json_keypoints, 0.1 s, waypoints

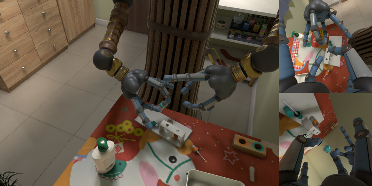R 471 167 160, -7 87 -49, -6 48 87, 52, tips 0 -34 179, 121 0 175, 0 37 179, -121 0 175. L 436 250 212, 28 -69 -67, -81 -54 22, 32, tips 0 26 179, 146 0 157, 0 -26 179, -146 0 157. Base. Camera 1004 375 762, -63 -36 -69, -50 87 0
{"right": {"points": [478.7, 62.6, 218.8, 472.8, 149.6, 128.9, 468.3, 184.5, 191.7], "thumb": [0.0, -34.4, 178.5], "index": [120.8, 0.0, 175.4], "middle": [0.0, 37.2, 178.5], "ring": [-120.8, 0.0, 175.5]}, "left": {"points": [402.8, 332.7, 292.5, 415.4, 236.0, 217.9, 457.5, 264.0, 206.7], "thumb": [0.0, 25.9, 178.7], "index": [146.3, 0.0, 157.2], "middle": [0.0, -25.5, 178.6], "ring": [-146.3, 0.0, 157.2]}, "base": [0.0, 0.0, 0.000]}

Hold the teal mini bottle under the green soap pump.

{"right": {"points": [486.1, 56.2, 216.0, 476.1, 152.5, 139.4, 473.4, 176.7, 192.3], "thumb": [0.0, -26.7, 175.0], "index": [120.5, 0.0, 175.6], "middle": [0.0, 25.4, 173.9], "ring": [-120.5, 0.0, 175.6]}, "left": {"points": [414.1, 311.0, 291.7, 427.2, 214.7, 216.8, 469.1, 243.0, 205.6], "thumb": [0.0, 26.0, 178.7], "index": [145.8, 0.0, 157.0], "middle": [0.0, -25.3, 178.8], "ring": [-145.8, 0.0, 157.0]}, "base": [0.0, -0.1, 0.000]}
